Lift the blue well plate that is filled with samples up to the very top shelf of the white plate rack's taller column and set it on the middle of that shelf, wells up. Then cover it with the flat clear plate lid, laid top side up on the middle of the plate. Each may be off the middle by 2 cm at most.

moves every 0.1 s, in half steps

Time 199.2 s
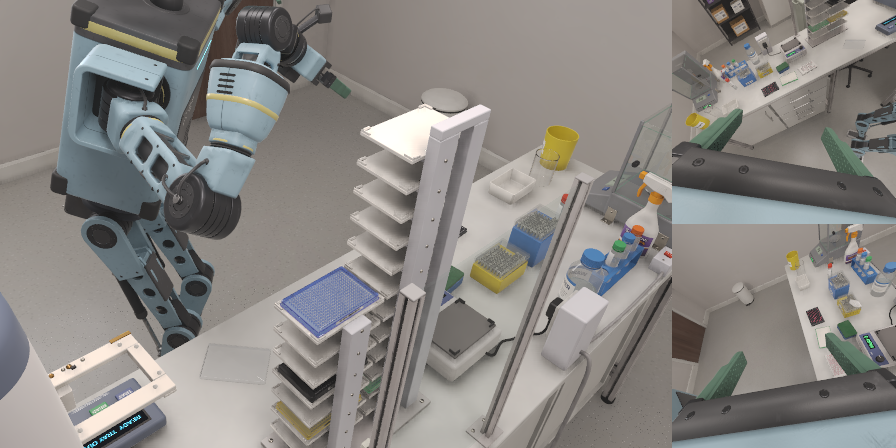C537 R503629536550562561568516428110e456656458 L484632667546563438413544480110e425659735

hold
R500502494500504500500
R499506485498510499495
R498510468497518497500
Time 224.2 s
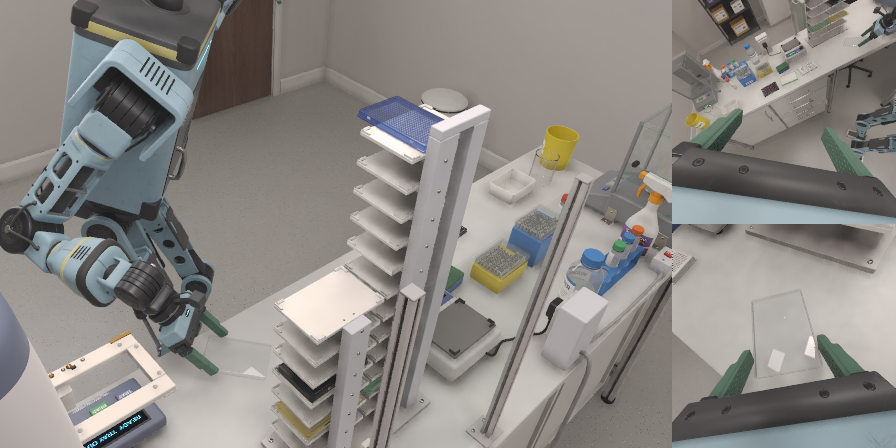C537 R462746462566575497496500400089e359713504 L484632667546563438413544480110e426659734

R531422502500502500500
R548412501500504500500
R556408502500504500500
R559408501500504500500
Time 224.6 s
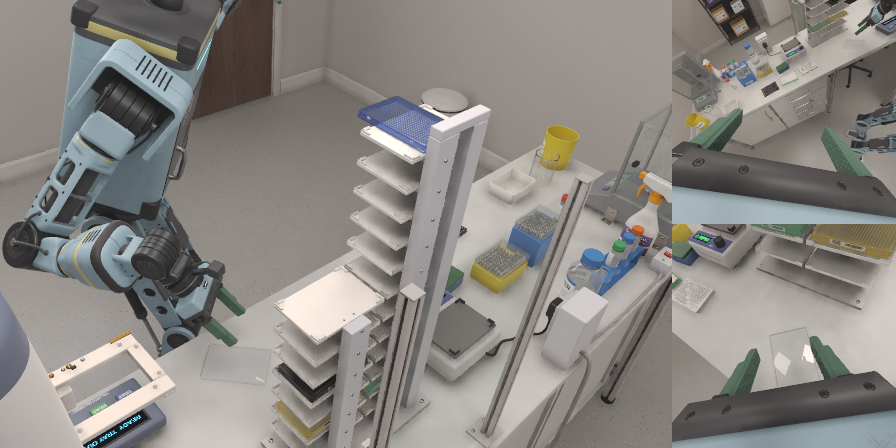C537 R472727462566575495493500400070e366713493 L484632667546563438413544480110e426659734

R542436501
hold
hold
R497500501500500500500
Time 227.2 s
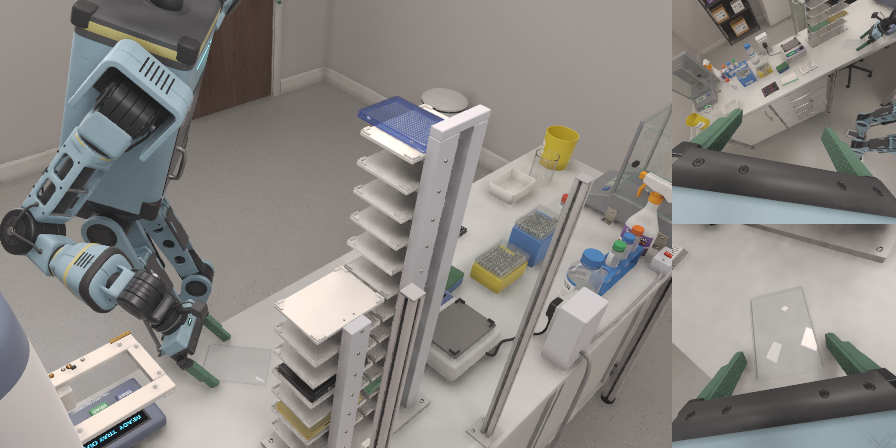C537 R462754462567574497496500400110e360714504 L484632667546563438413544480110e426659734

hold
hold
hold
hold
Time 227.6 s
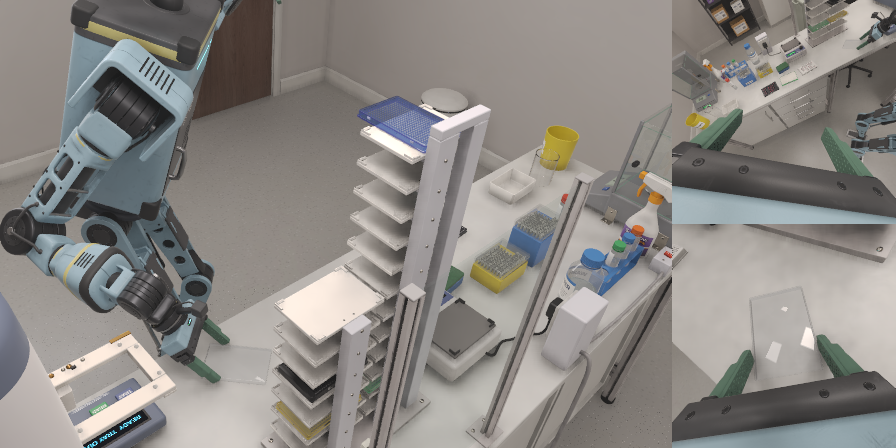C537 R462754462567574497496500400088e360714504 L484632667546563438413544480110e426659734

hold
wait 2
R500490500
R500474500
R504454499
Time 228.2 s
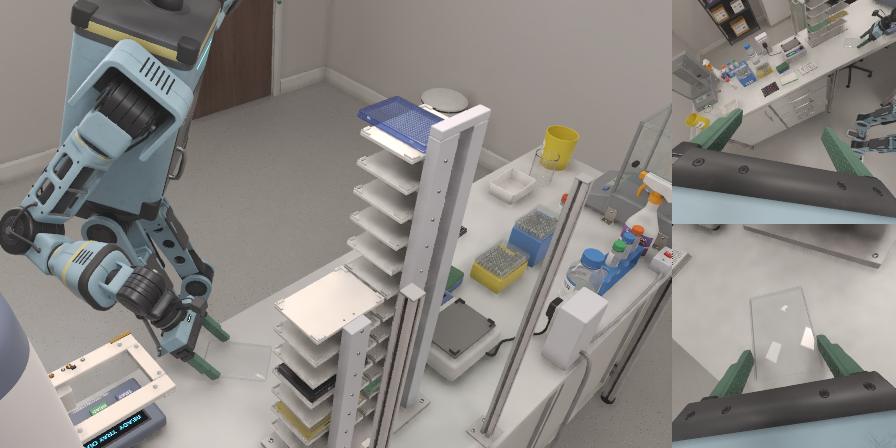C537 R462751462567574497496500400088e359713504 L484632667546563438413544480110e426659734

R513436500e509498480
R531420502500502500500
R548412501
R556408502500504500500
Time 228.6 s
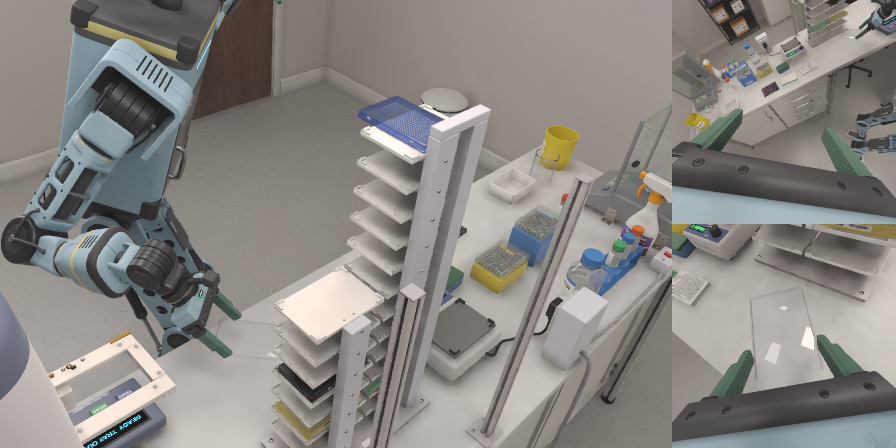C537 R470733462567574496494500400088e364714496 L484632667546563438413544480110e426659734

R558406503
R556406504499504502500
R554406503
R551406505500504500500
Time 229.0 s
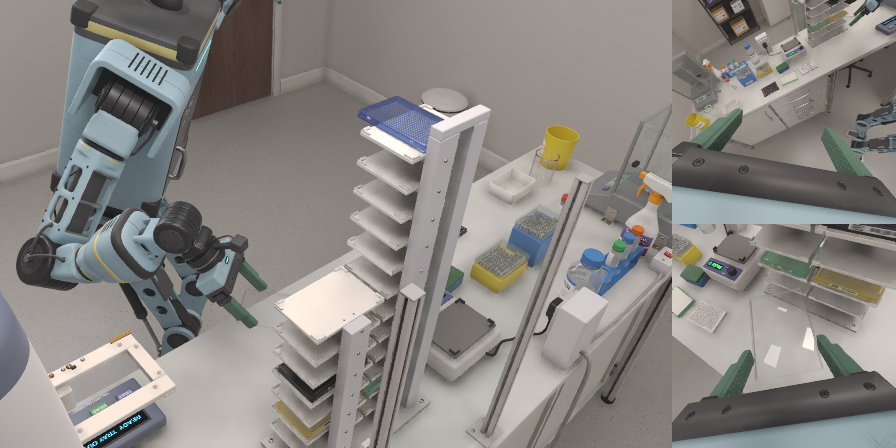C537 R480714463566575495492500400088e378712480 L484632667546563438413544480110e426659734

R547404505500506500500
R538402506500508500500
R531400508500508500500
R524396510500508500500
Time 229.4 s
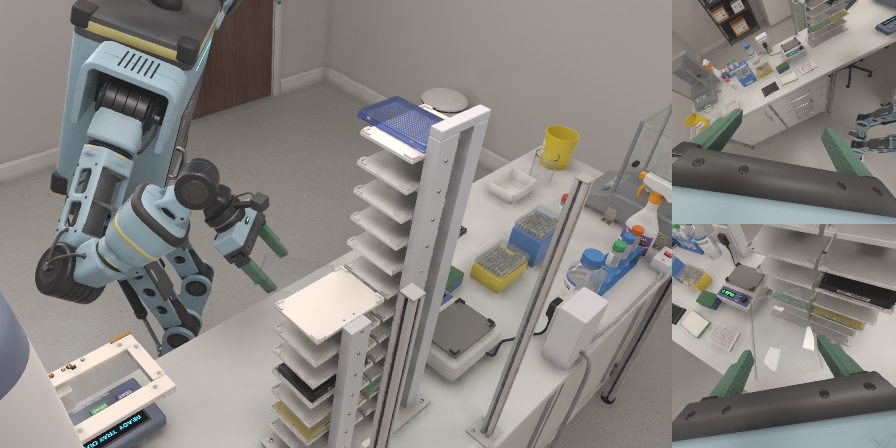C537 R489690464565575490486500401088e395703463 L484632667546563438413544480110e426659734

R517396512500510500500
R511394512501512498500e543396434
R506394513501514498500e535382440
R504394514500514500500
